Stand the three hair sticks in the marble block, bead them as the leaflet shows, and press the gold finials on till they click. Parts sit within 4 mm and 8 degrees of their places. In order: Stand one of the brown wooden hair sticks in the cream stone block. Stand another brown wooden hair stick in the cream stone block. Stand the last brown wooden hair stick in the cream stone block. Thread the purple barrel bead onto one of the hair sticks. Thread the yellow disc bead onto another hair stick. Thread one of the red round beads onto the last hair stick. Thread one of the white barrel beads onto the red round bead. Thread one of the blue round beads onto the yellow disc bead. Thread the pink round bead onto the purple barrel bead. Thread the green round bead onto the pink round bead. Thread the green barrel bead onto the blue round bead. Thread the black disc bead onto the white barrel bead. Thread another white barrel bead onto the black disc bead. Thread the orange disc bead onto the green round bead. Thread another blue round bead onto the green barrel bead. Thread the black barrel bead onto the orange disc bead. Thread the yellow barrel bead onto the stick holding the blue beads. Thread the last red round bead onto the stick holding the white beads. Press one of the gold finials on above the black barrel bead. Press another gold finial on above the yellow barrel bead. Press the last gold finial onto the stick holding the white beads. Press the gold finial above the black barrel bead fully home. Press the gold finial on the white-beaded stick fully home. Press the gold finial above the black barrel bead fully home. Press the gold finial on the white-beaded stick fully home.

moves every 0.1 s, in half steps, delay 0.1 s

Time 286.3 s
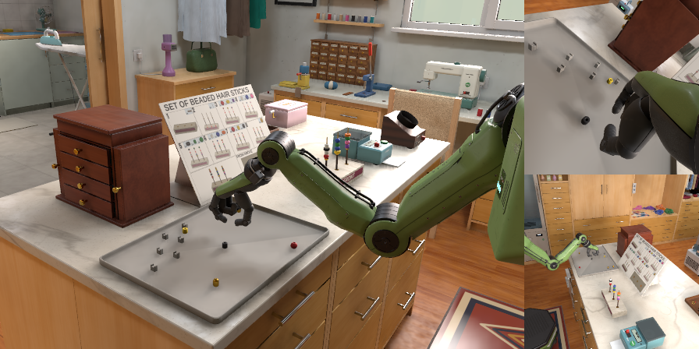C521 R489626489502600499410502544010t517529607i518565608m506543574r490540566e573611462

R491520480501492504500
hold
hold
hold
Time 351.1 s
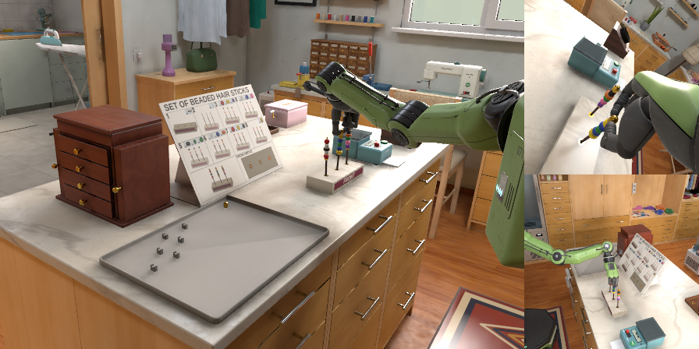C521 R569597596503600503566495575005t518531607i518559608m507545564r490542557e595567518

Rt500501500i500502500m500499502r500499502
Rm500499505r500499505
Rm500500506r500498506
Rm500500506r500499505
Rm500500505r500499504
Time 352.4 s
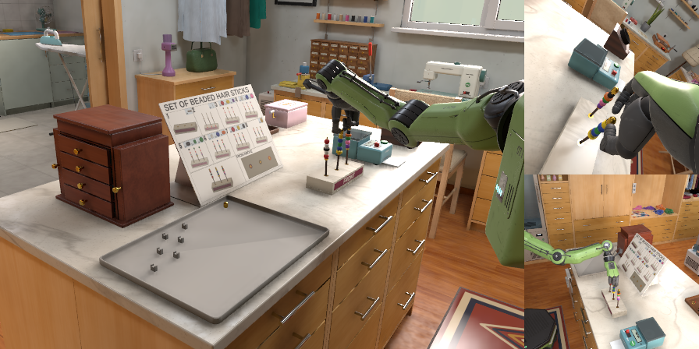C521 R569593596503600504565495576010t517529606i517565608m507544574r490540566e595566518

R427508471506476501500
R412532464503474503500
R409548461503476505500
R412556457502476507500
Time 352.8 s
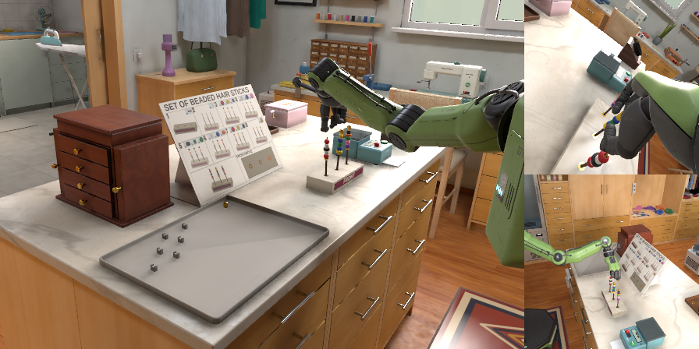C521 R553595590501600507551494586010t517529606i517565608m507544574r490540566e591573515

R419564455502478507500
R424570450500480506500
R428574449498484508500
R433576446498486510500
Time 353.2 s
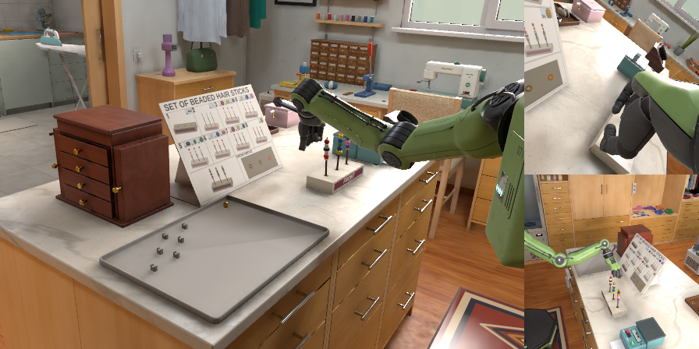C521 R537609580495600508538495592010t517529606i517565608m507544574r490540566e587582509

R437574445498486510500
R441572446499486512500
R450562454499490512500
R464546464498492510500
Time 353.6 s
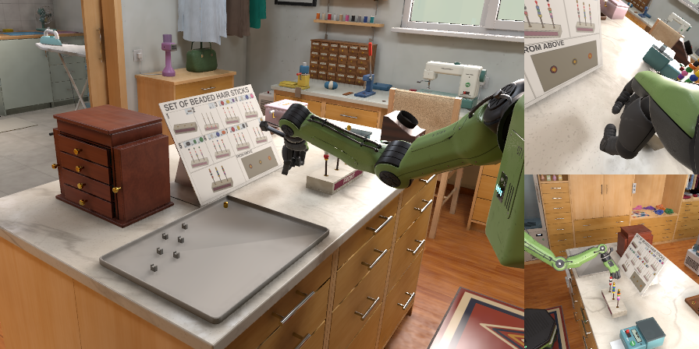C521 R524624569487599506529498596010t517529606i517565608m507544574r490540566e586591502

R477528478
R488514489
hold
hold
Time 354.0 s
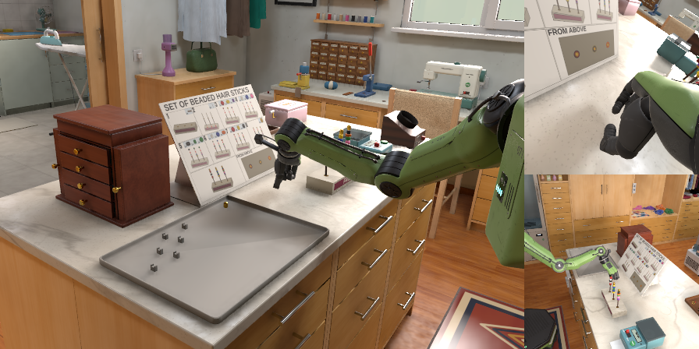C521 R520628565484599504526500596010t517529606i517565608m507544574r490540566e585593501

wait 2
B500500505
B500500519
R496502499 B500500538
B500500553
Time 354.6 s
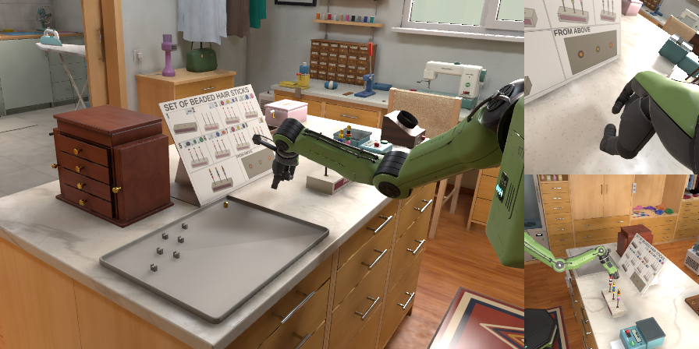C521 R515628562483599504523500597010t517529606i517565608m507544574r490540566e580593499

R495502496500500500500 B500500557
B500500552
B500500539
B500500520
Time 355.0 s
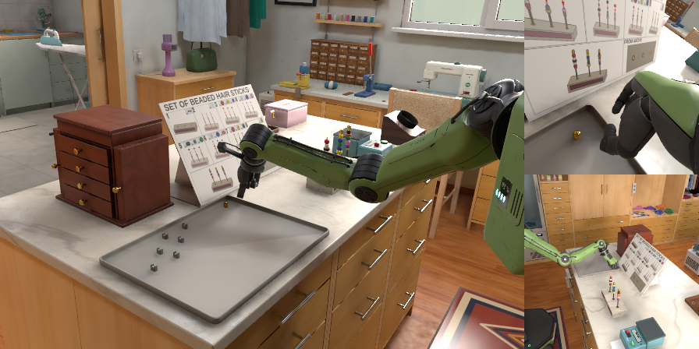C521 R489628542483599501508501600010t517529606i517565608m507544574r490540566e564593491

R503502504
hold
hold
R498502499
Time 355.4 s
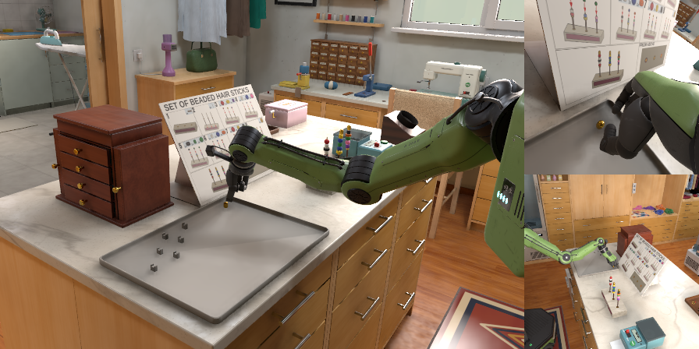C521 R487628540483599501506500600010t517529606i517565608m507544574r490540566e564593491

hold
hold
R488514497500492500500
R479528497502484501500
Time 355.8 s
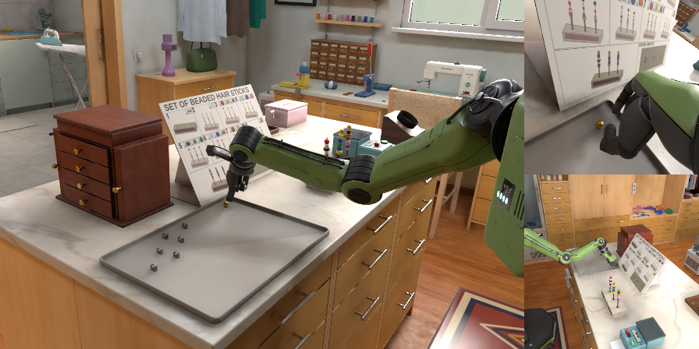C521 R487629540483599501505500600010t517529606i517565608m507544574r490540566e564593490

R482536496500486500500
R490536497500492500500
R496522498
R498510499500498500500
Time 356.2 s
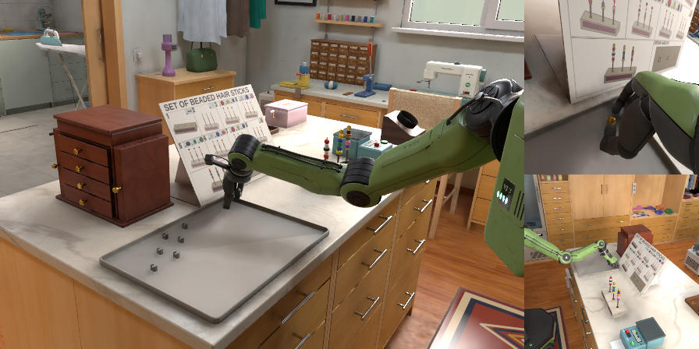C521 R484635540483599499497500600010t517529606i517565608m507544574r490540566e563595489

hold
hold
Rt500504500i501495500
R500502500t500505500
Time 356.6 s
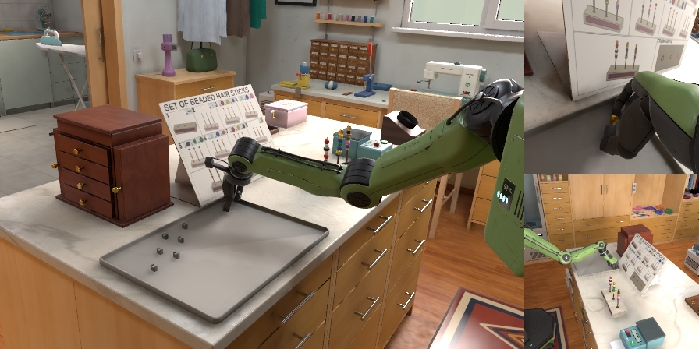C521 R484635540483599499496500600010t517529606i517565608m507544574r490540566e563595489

Ri501494500
Ri500494500
Rt500501500i500494500
Rt500498499i500499499
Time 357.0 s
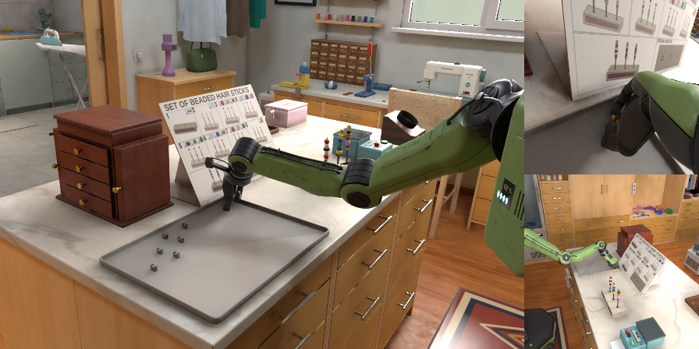C521 R484635540483599499496500600002t517534607i518558609m507544574r490540566e563595489

Rt501501498i501498497m500500498r500501499
Rt501503498m500500497r500500497
R498498499t501504499i501496499m500500497
R498480499500502500500t500503499m500500497r500500497
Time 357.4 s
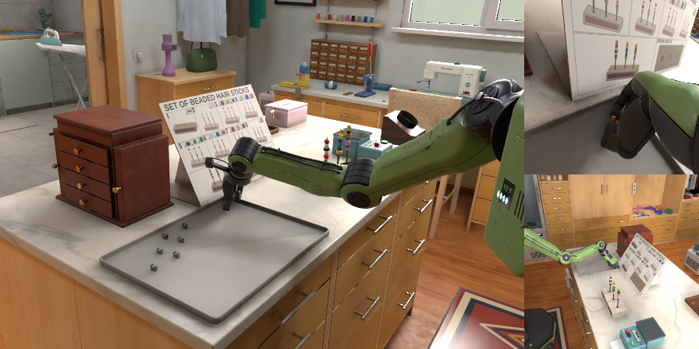C521 R484635540483599499496500600002t518534606i519557607m507544572r490540564e563594489

R498456499502504501500i500496499m500500497r500500497
R499430497503504499500t500503499i500496498m500500497
R500410496m500500497r500500497
R499396493502500496500
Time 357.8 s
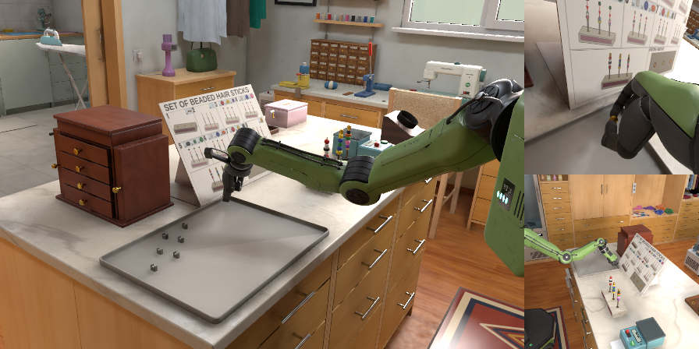C521 R484624539483599501498499600001t518534606i518557608m507544568r490540560e562591491

R503390490504498497500m500500497r500501498
R505390489
R505398489504498502500
R504420491m500501499r500501499
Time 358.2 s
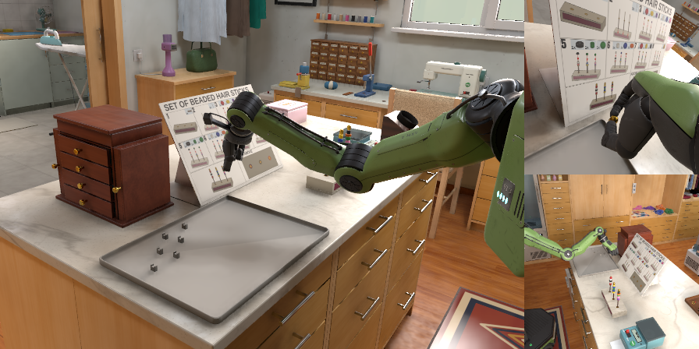C521 R484601537484599503498497600001t518534606i518557608m507544565r490541558e559585494

R505446494502498501500
R502476496
R500494500
hold
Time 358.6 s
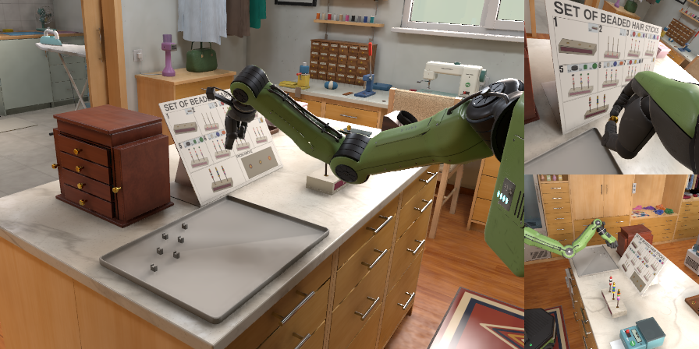C521 R485591536483598504496496600002t518534606i518557608m507545564r490542557e557582494

hold
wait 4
B500500496
B500500485
B500500469
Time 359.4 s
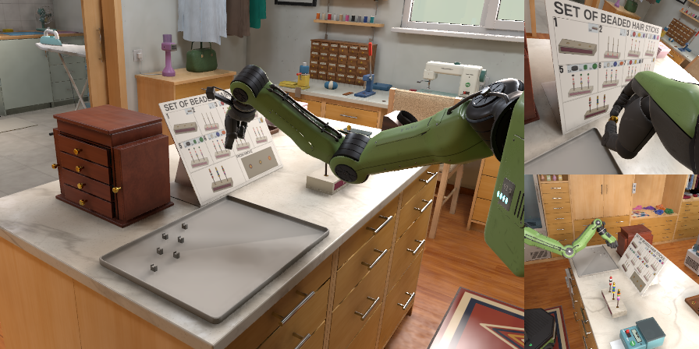C521 R486591537483599504497496600002t518534606i518557608m507545564r490542557e559582495

R505502503 B500500453
B500500440
R503500503 B500500432
B500500428
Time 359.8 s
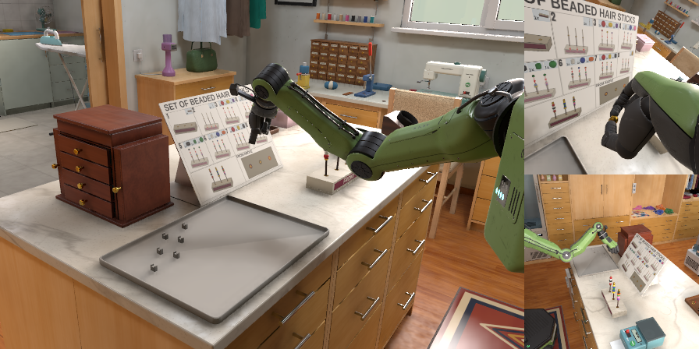C521 R508591556484599506512496599002t518534606i518557608m507545564r490542557e577582504

B500500428
R502502498 B500500432
B500500441
R500502498 B500500453
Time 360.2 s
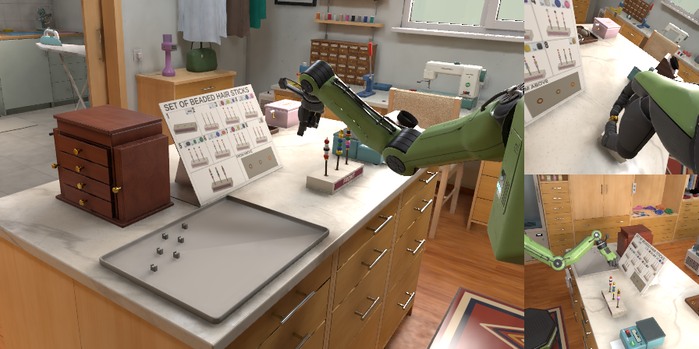C521 R544591576486599509532496595002t518534606i518557608m507545564r490542557e599582511

B500500468
B500500485
R496502496
hold
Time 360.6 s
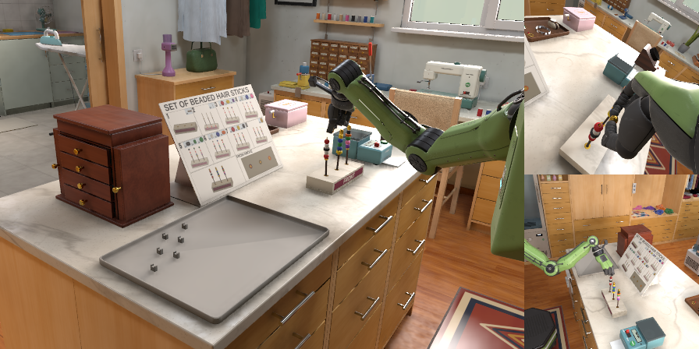C521 R558591581486599510539496592002t518534606i518557608m507545564r490542557e606582512

hold
hold
hold
R492510506500496500500
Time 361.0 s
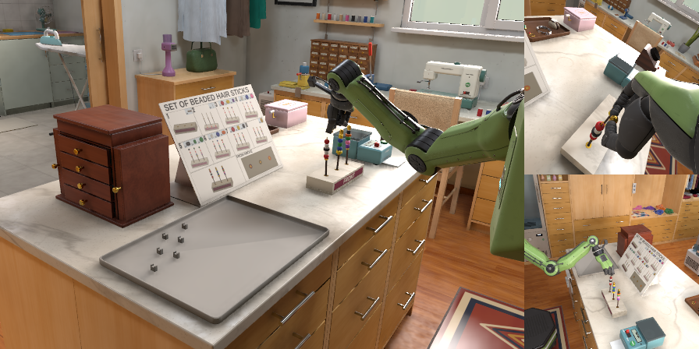C521 R558591581486598510539496592002t518534606i518557608m507545564r490542557e606582512

R484518510500492500500
R486520508
R494516502
R500516500
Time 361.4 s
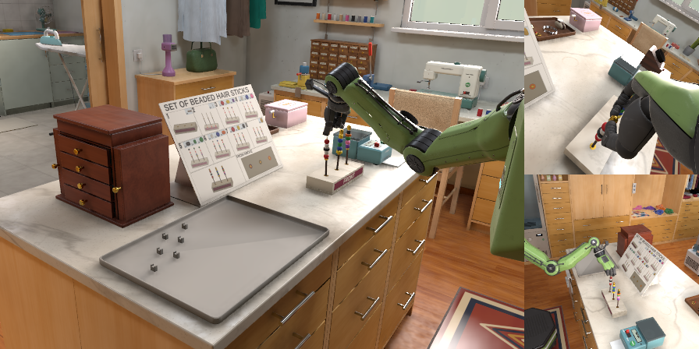C521 R555594582486599510535496594002t518534606i518557608m507545564r490542557e605583512

R502516500
hold
hold
hold
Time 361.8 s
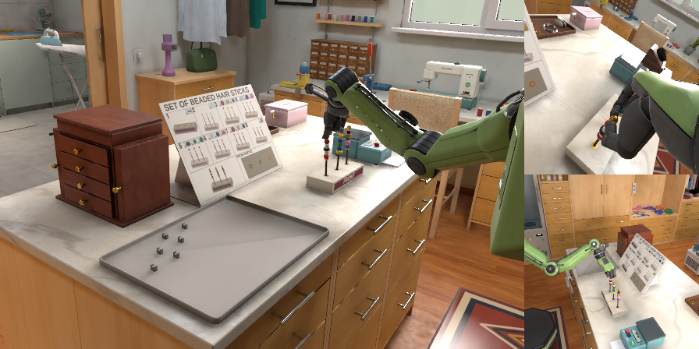C521 R555596582486599510535496593002t518534606i518557608m507545564r490542557e605584511

R500502498
hold
R504502500500502500500
R510502500500504500500
R510502500500504500500
R508502500500504500500
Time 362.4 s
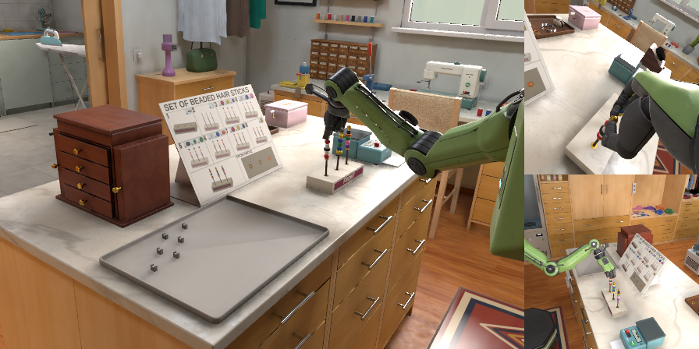C521 R556596582486599510537496593002t518534606i518557608m507545564r490542557e606584511

R506506500
R502508500
R500510498
R500512498
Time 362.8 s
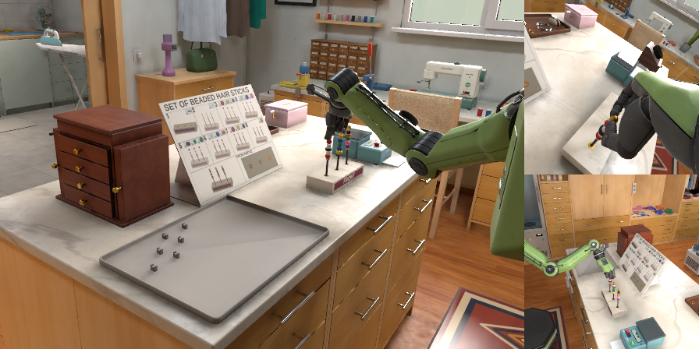C521 R557597583486598510538496592002t518534606i518557608m507545564r490542557e606584511

hold
hold
hold
R500504502
R502502502
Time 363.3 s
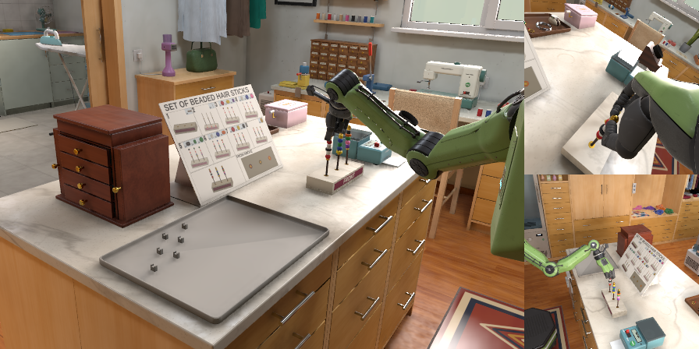C521 R557597582486598511538496592001t518534606i518557608m507545564r490542557e607584511

R504500502500502500500
R506502502
R504502500500502500500t499502499i501495497
hold
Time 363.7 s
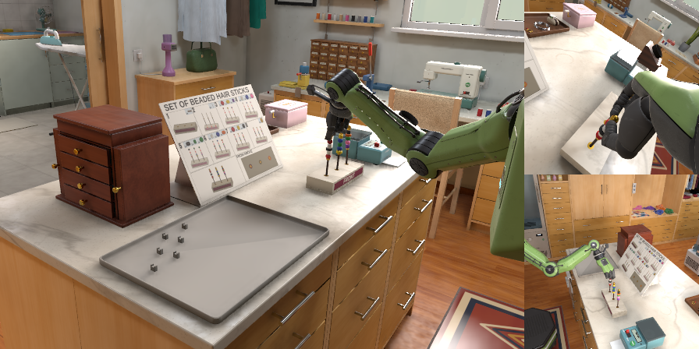C521 R558597583486598511539496592002t518534606i518557608m507545564r490542557e607584512

hold
hold
R500502500
hold
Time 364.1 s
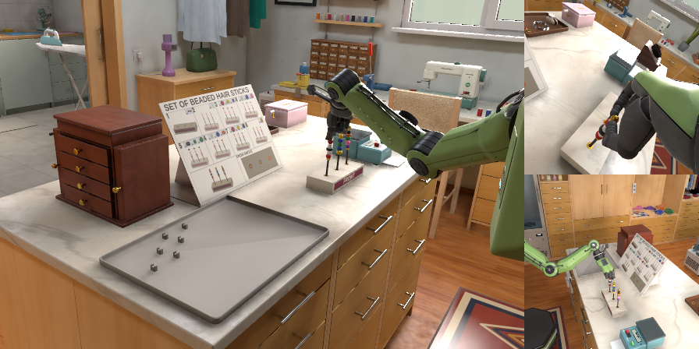C521 R558597583486599510540496592001t517534606i518557608m507545564r490542557e607584512

hold
R502502500
hold
hold
R500502500
